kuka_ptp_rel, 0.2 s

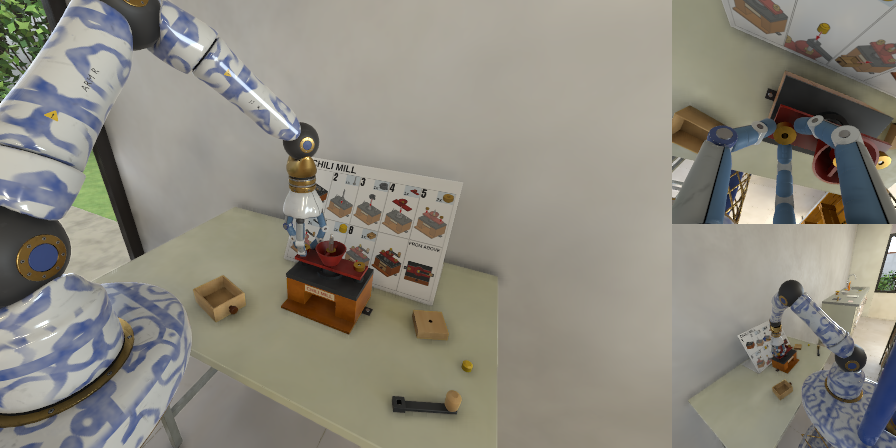R joints -23 40 -40 105 34 47 61, 514 -58 136, 0 -1 -100, -8 -100 1, 25, tips 0 -19 146, 19 11 146, -18 11 146. Torso joints 586. Base. Camera 7 -428 530, 77 43 -47, 50 -86 3

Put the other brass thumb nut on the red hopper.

PTP_REL {A1 0.07, A2 -1.47, A3 1.30, A4 1.78, A5 -1.30, A6 -2.47, A7 -5.24}
GRIP(35.1)
SET_thumb({thumb_x 0.0, thumb_y -2.4, thumb_z 0.0})
SET_index({index_x 1.3, index_y 1.7, index_z 0.1})
SET_middle({middle_x -1.5, middle_y 0.8, middle_z 0.0})
